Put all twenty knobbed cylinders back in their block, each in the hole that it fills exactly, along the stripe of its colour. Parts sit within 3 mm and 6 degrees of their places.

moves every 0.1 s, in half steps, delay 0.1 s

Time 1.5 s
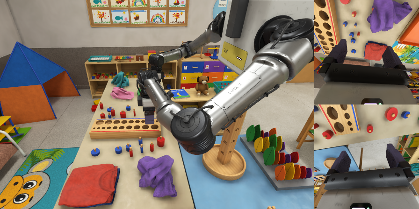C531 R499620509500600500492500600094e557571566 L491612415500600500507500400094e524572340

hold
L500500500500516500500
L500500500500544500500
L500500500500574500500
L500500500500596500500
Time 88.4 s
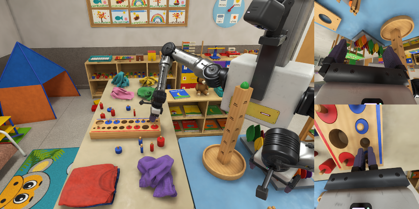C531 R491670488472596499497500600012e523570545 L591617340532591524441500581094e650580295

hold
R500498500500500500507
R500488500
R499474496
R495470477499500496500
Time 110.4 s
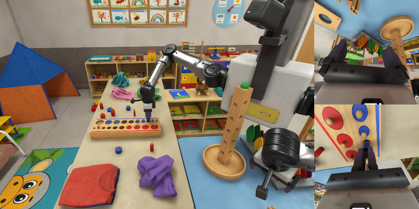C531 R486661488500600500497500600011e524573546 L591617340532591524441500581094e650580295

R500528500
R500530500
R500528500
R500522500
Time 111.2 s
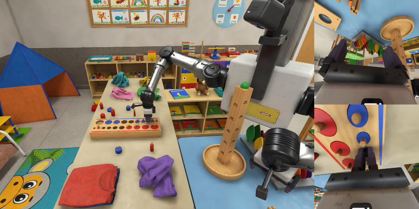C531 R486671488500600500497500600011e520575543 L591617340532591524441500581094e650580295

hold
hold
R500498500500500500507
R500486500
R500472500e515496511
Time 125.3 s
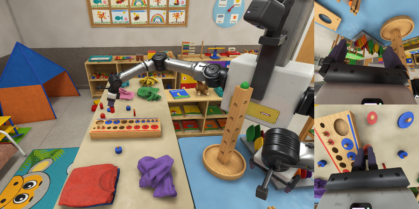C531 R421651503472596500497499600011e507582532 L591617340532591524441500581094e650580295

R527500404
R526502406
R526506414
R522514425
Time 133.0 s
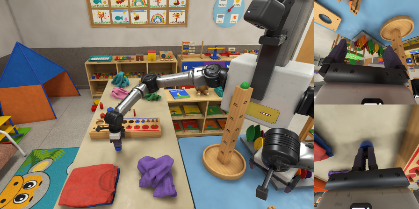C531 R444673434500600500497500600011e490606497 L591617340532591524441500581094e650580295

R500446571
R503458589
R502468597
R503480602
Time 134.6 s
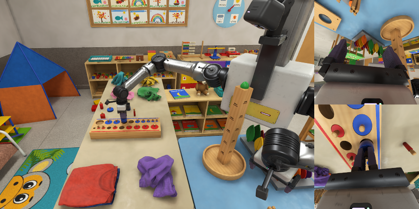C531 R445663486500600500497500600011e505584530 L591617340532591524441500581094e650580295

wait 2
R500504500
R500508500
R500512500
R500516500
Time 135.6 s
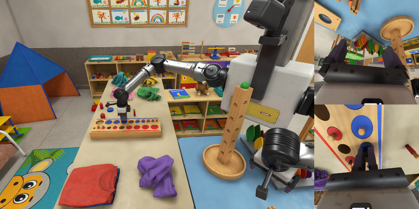C531 R445668486500600500497500600011e504586529 L591617340532591524441500581094e650580295

R500512500500500500508
hold
hold
R500498500500500500507
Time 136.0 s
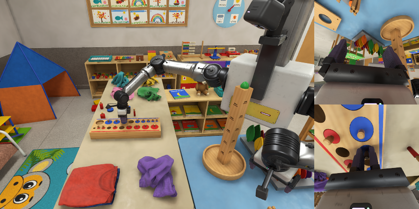C531 R445671486500600500497500600019e504587528 L591617340532591524441500581094e650580295

R500486500
R499474504
R498472525
R497478547
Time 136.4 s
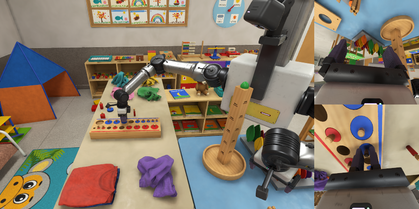C531 R445668486500600500497500600019e504586529 L591617340532591524441500581094e650580295

R496484577
R498490592
R496494604e525478527
R495498606
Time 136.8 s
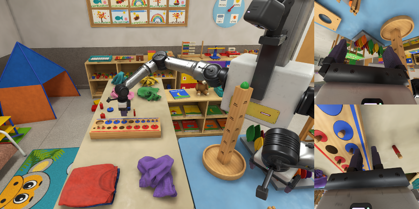C531 R444665500500600500497500600026e508580533 L591617340532591524441500581094e650580295

R495498606
R497500606
R497502606
R497506600
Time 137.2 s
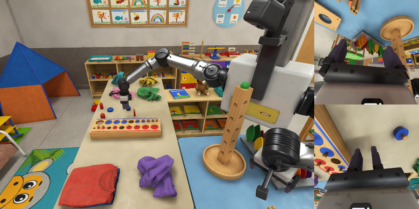C531 R443664522500600500497500600026e512577537 L591617340532591524441500581094e650580295

R496510589
R497514575
R498518558
R497518541
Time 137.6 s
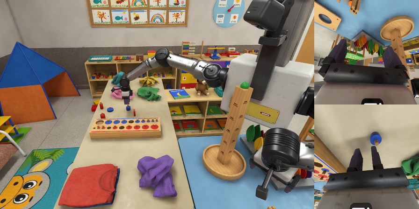C531 R442666540500600500497500600026e512578537 L591617340532591524441500581094e650580295

R499516523
R499512508
R499510502
hold
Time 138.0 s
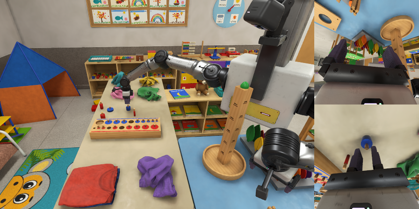C531 R442669546500600500497500600026e511580536 L591617340532591524441500581094e650580295

hold
hold
hold
R501506498
R503512499
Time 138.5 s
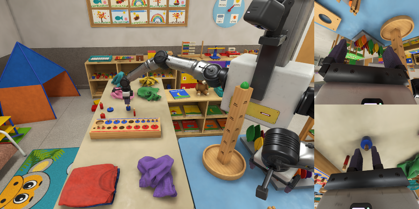C531 R442670546500600500497500600026e510581536 L591617340532591524441500581094e650580295

R502518501
R500522500500500500493
R500524500
R500524500
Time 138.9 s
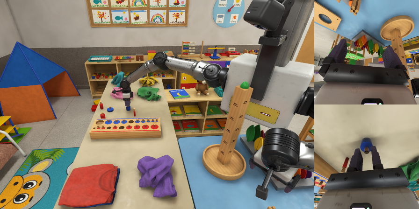C531 R442674546500600500497500600026e509582535 L591617340532591524441500581094e650580295

R500520500
R500516500
hold
R500504500
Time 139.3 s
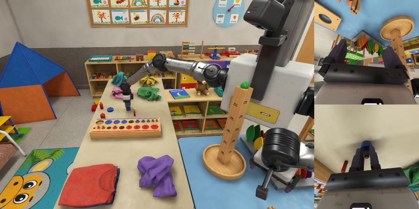C531 R442678546500600500497500600019e508585533 L591617340532591524441500581094e650580295

hold
R500500500500500500481
hold
hold
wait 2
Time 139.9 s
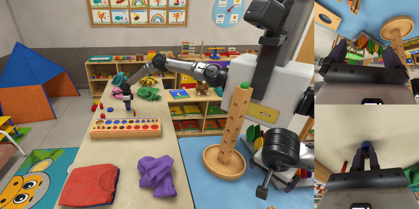C531 R442678546500600500497500600012e508585533 L591617340532591524441500581094e650580295

hold
R500492500
R500478500
R503460490
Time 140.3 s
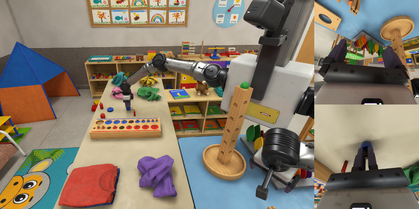C531 R442677546500600500497500600011e508585533 L591617340532591524441500581094e650580295

R506448477
R511442453
R517444430
R521452408
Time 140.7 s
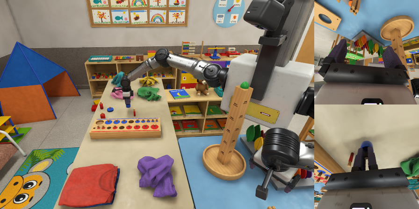C531 R444666539500600500497500600011e512578537 L591617340532591524441500581094e650580295

R523466396
R525478390
R526490388e500500500
R526496388e493510496
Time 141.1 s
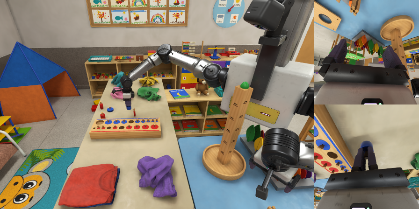C531 R449660518500600501497499600011e516572539 L591617340532591524441500581094e650580295

R525500390
R524502401
R520504412
R517504428
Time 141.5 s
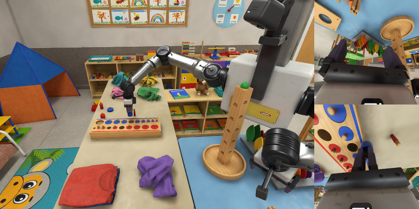C531 R454660497500600500497500600011e513574538 L591617340532591524441500581094e650580295

R514506444
R509508465
R503512484
R501510496
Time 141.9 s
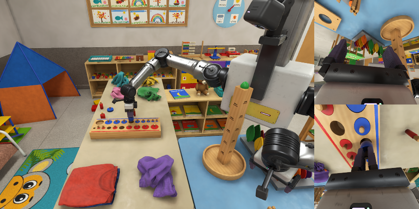C531 R456661487500600500497500600011e510577535 L591617340532591524441500581094e650580295

R500506500
hold
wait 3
R500504500
R498508499
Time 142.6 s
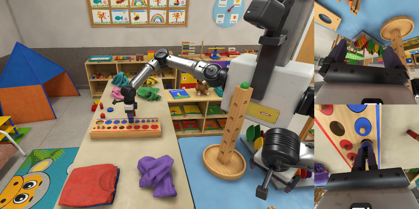C531 R456662487500600500497500600011e510578535 L591617340532591524441500581094e650580295

R498512499
R500514500
R500518500
R500522500
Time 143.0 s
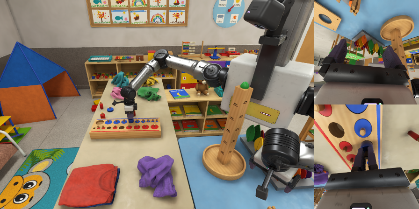C531 R456665487500600500497500600011e509579534 L591617340532591524441500581094e650580295

R500522500
R500518500
R500516500
R500514500500500500510
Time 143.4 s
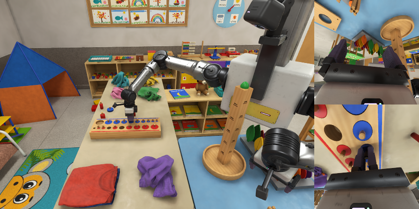C531 R456669487500600500497500600011e508580533 L591617340532591524441500581094e650580295

R500510500500500500508
hold
hold
R500498500500500500505
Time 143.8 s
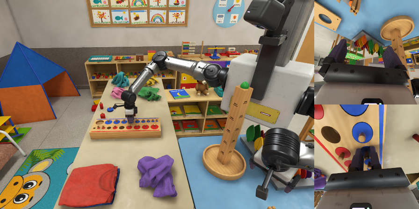C531 R456671486500600500497500600021e508581533 L591617340532591524441500581094e650580295

R500486500
R501474504499500502500
R500466521500500506500
R499466542500500513500
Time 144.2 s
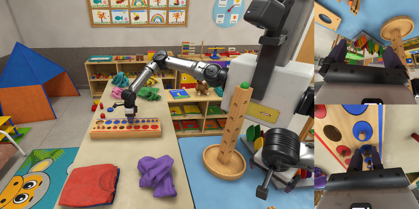C531 R456668487500600500497500600026e508580534 L591617340532591524441500581094e650580295

R499474567499500515500
R501484587499500515500
R500492597499500515500e545458531
R500496597499500516500e543466529
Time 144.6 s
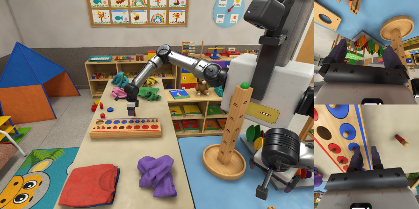C531 R456663499490600500497500600026e515571539 L591617340532591524441500581094e650580295

R499500586499500516500
R501502576501500517500
R500502559501500515500
R498504544499500515500
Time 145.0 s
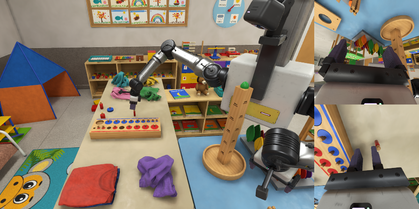C531 R456663517479598499497500600026e523565544 L591617340532591524441500581094e650580295

R498506527
R500508513
hold
R500504500
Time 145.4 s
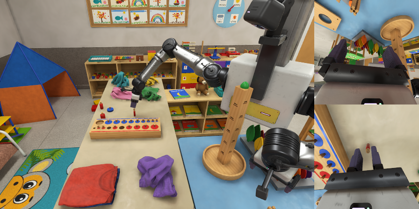C531 R456664523473596499497500600026e525564545 L591617340532591524441500581094e650580295

hold
hold
hold
R500498500
Re504502501 L500498500e500502500
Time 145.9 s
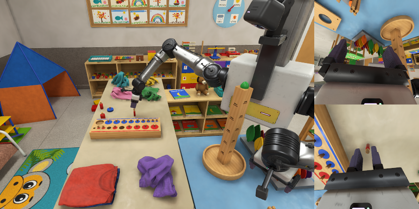C531 R456664524473596499497500600026e524564545 L591617340532591524441500581094e650580295

Re508508502 Le500506500
Re511514506 Le500512500
R500498500e515516507 Le497514501
Re517518506 Le497516501
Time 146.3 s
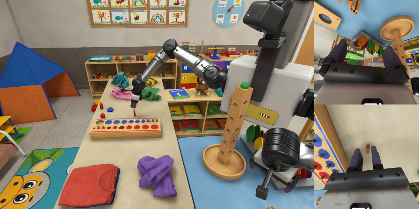C531 R456664523473596499497500600026e526565545 L591617340532591524441500581094e650581295

Re519522506 Le497518501
Re519524506 Le499518502
Re519524506 Le497520501
Re519526506 Le497522503
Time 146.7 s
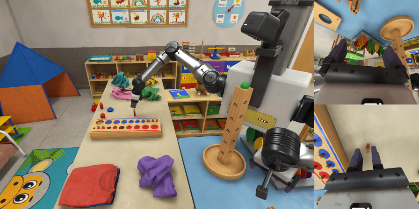C531 R456664524473596499497500600026e529570547 L591617340532592524441500581094e650584295

Re517526506 Le497518503
R500502500e515524505 Le499516504
Re513520504 L500500500e499516504
R500502500e510516503 L500502500e497514501
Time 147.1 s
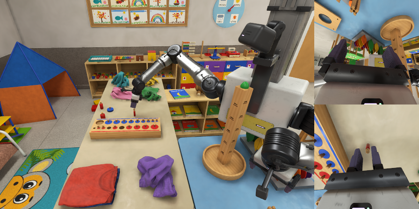C531 R456664524473596499497500600026e533575548 L591617340532592524441500581094e650588296

Re506512502 Le499510502
hold
hold
hold
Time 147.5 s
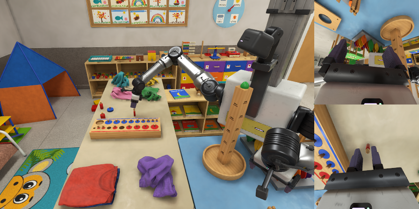C531 R456664523473596499497500600026e534577548 L591617340532591524441500581094e649590296

hold
hold
R500506500
R500514500501500503500
R500520500
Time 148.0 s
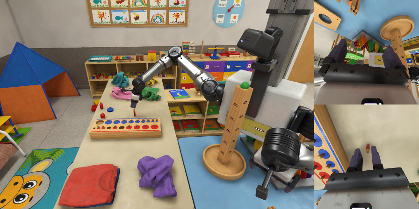C531 R456664524473596499497500600026e534577548 L591617340532591524441500581094e649590296

R502522501500500500493
R500524500
R500524500
R500522500
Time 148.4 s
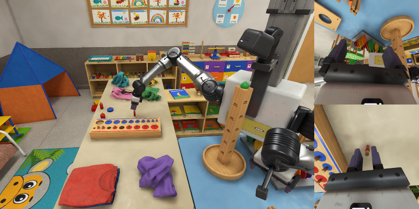C531 R456669524472596499497500600026e532579547 L591617340532591524441500581094e649590296

R500516500
R500510500
hold
hold
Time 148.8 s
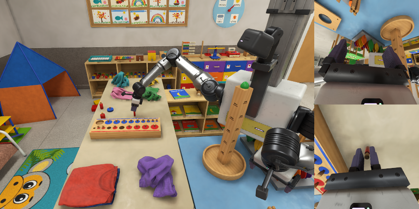C531 R456672524472596499497500600019e531580547 L591617340532591524441500581094e649590296

R500500500500500500481
hold
hold
hold
hold
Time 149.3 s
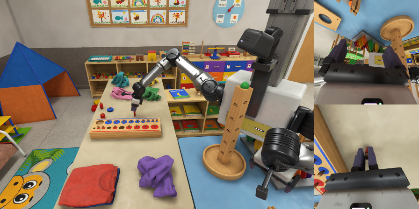C531 R456672524472596499497500600012e531580547 L591617340532591524441500581094e649590296

hold
R500498500
R500486500
R498472499
R494454494
